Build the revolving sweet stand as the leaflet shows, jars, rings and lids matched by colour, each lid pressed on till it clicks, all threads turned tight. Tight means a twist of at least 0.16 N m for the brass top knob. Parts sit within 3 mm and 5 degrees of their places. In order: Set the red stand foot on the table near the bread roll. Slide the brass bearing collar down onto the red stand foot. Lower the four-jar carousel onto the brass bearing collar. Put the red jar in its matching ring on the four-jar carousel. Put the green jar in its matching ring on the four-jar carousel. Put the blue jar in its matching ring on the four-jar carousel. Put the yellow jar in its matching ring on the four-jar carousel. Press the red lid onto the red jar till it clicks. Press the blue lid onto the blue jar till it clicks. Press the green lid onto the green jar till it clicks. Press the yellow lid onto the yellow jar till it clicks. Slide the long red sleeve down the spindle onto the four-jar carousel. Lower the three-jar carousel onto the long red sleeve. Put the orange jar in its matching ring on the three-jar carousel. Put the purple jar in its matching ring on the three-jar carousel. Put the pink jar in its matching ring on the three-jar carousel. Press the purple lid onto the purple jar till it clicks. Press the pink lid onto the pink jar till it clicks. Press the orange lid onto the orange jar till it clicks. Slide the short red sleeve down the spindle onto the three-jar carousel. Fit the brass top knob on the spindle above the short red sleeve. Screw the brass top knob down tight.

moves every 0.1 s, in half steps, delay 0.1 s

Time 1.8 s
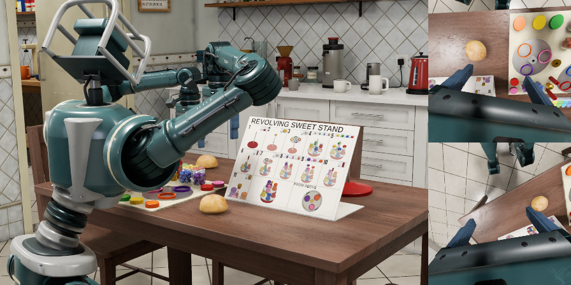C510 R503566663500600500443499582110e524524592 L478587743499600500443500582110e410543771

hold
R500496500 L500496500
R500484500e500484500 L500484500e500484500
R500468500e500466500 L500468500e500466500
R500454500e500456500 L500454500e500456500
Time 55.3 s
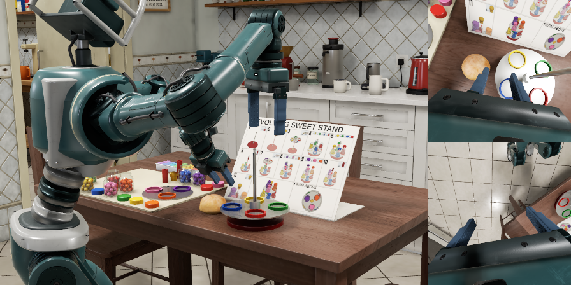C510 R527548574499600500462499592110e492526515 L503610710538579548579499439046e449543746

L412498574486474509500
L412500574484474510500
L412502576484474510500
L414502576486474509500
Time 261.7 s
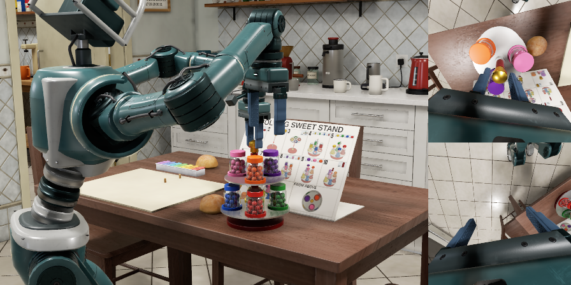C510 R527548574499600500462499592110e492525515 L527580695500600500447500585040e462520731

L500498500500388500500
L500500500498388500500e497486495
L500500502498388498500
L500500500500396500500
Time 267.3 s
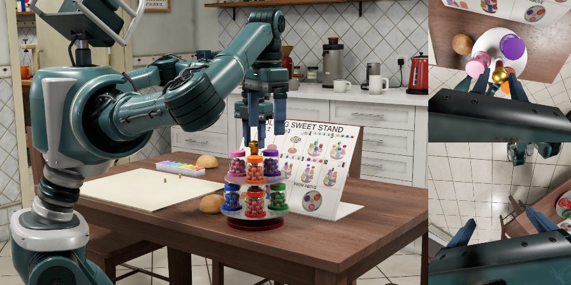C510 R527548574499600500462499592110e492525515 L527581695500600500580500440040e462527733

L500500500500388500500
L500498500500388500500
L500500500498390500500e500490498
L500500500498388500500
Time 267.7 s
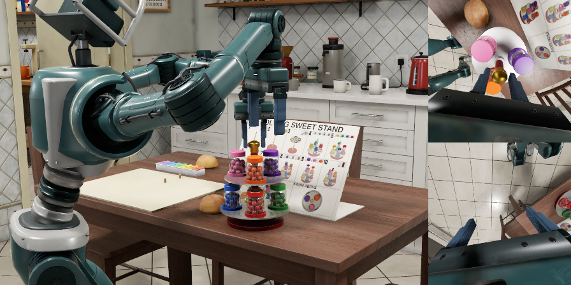C510 R527548574499600500462499592110e492525515 L527581695500600500598500518040e462526733

L500500500500388500500
L500500500500390500500e501488496
L500500500500390500500
L500500500498388500500
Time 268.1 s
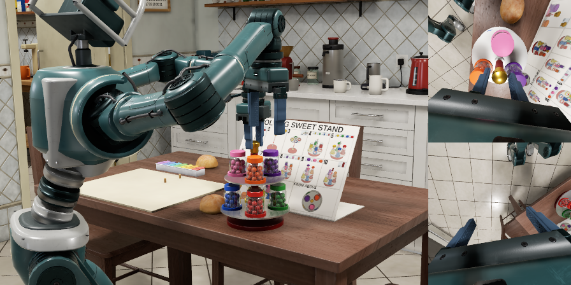C510 R527548574499600500462499592110e492525515 L527581696500600500554500584040e462524732

L500500500498388500500e501488496
L500500500500388500500
L500500498500388500500
L500500500498388500500e497486497
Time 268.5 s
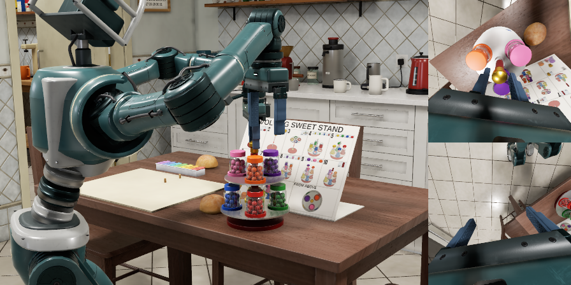C510 R527548574499600500462499592110e492525515 L527581695500600500475500597040e462521732

L500500502498388500500
L500500500500390500500
L500500500500388500500e497486497
L500500500500388498500
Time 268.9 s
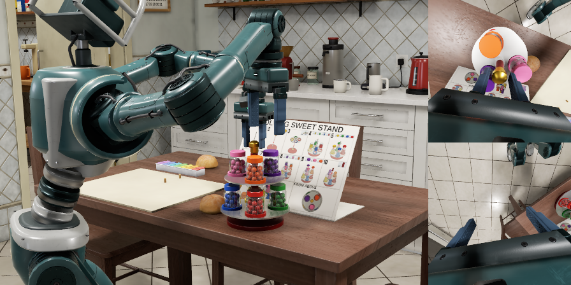C510 R527548574499600500462499592110e492525515 L527581695500600500412500548040e462519731

L500500500500388500500e498480492
L500500500498396500500
L502498500500436500500
L500500500500476500500
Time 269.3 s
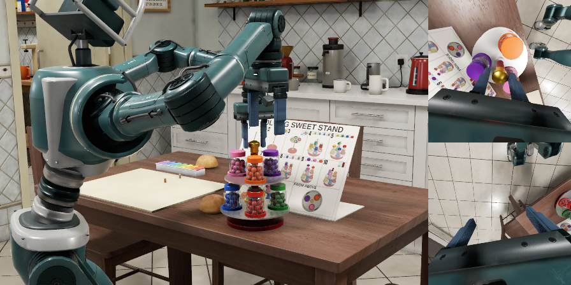C510 R527548574499600500462499592110e492525515 L527581695500600500404500474040e461515730

hold
hold
L500500500500500500481
hold
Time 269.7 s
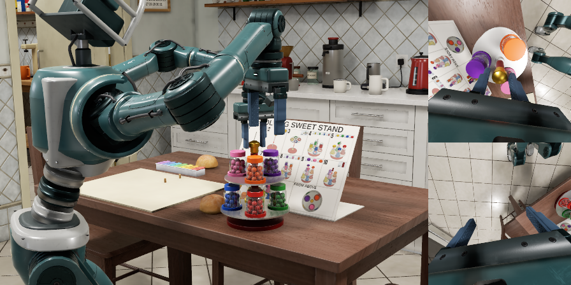C510 R527548574499600500462499592110e492525515 L527581695500600500405500469040e461515730

hold
hold
L500500500500508500500
L500500500500548500500
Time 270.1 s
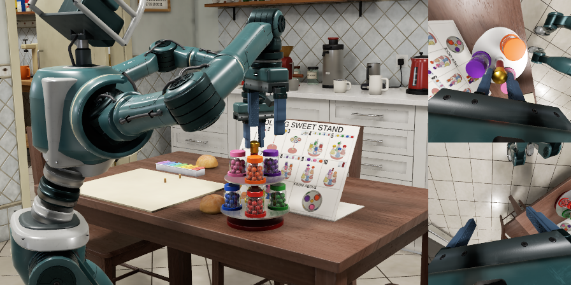C510 R527548574499600500462499592110e492525515 L527581695500600500405500470030e461515730

L500500500500588500500
L500500500502608500500e499512506
L500500500502610500500
L500500500500612500500e501510504
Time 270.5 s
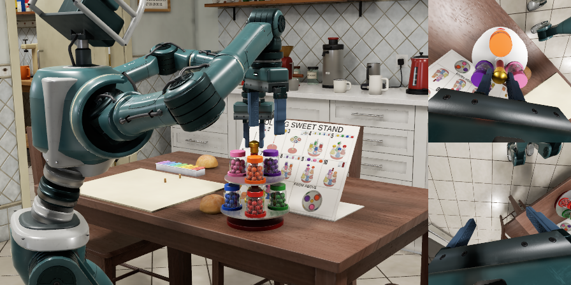C510 R527548574499600500462499592110e492525515 L527581695500600500405500532030e462517731

L500500500500612500500
L500500500500614500500
L500500500500612500500e501512504
L500500500502612500500
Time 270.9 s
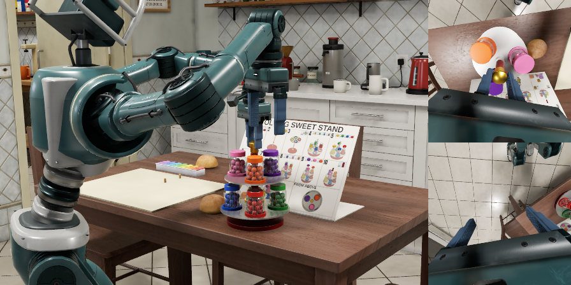C510 R527548574499600500462499592110e492525515 L527581695500600500460500592030e462521732

L500500500502612500500
L500500500502614500500e500510502
L500500500502612500500
L500500500502614500500e498506502
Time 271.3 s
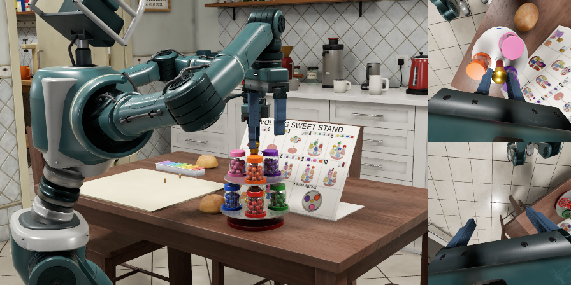C510 R527548574499600500462499592110e492525515 L527581695500600500540501592030e462523732

L500500500502614498500
L500500500502614498500
L500500500502612498500e500506502
L500500500502612498500
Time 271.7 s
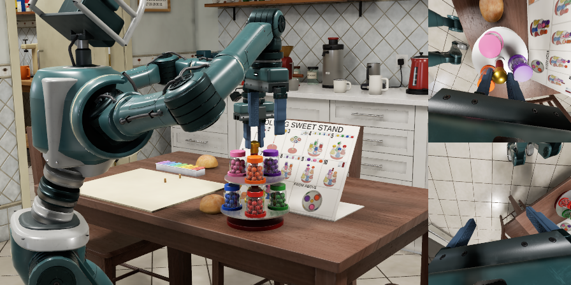C510 R527548574499600500462499592110e492525515 L527581695499600499595501532030e462526733

L500500500502614498500
L500500500502612498500e500506502
L500500500502612498500
L500500500500612498500
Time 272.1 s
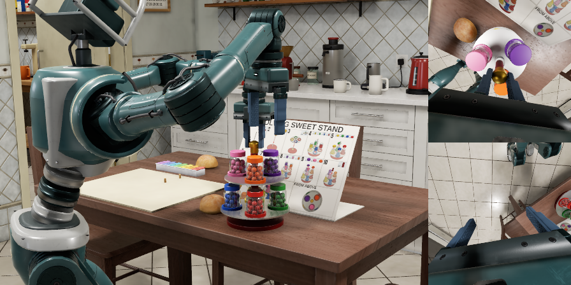C510 R527548574499600500462499592110e492525515 L527581695499600500588501452030e463527733

L500500500500604498500e500506502
L500500500500566498500
hold
hold
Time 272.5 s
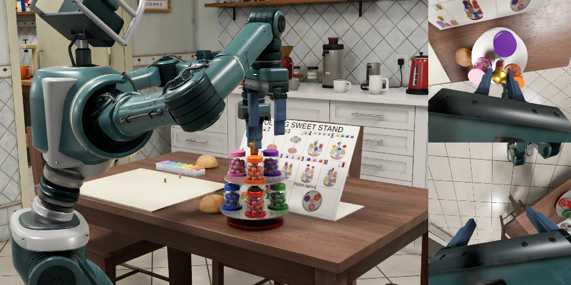C510 R527548574499600500462499592110e492525515 L527581695500600500545501411030e463528733

hold
L500500500500532500500
L500500500500558500500
L500500500500544500500
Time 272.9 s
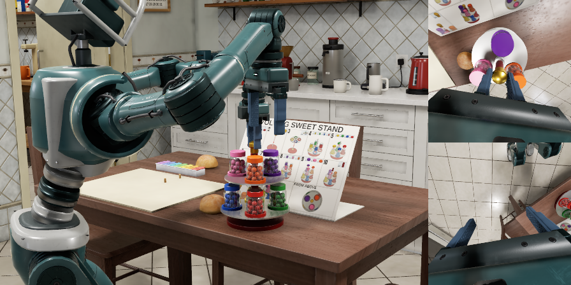C510 R527548574499600500462499592110e492525515 L527581696500600500531501405030e463528733

L500500500500516500500
hold
hold
L500500500500514500500
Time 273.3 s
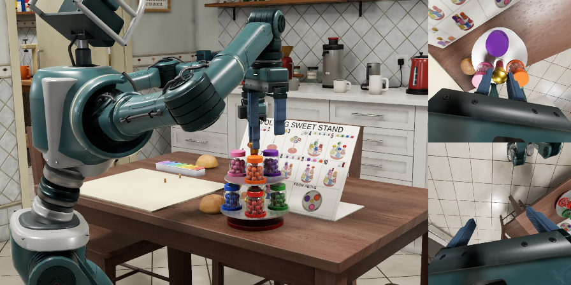C510 R527548574499600500462499592110e492525515 L527581696500600500519500402030e463529733

L500500500500526500500
L500500500500520500500
Le498494500
hold
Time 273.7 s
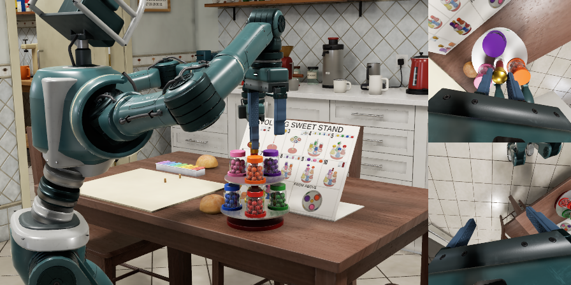C510 R527548574499600500462499592110e492525515 L527581696500600500507500400030e463530733

hold
L500500500500502500515
hold
hold
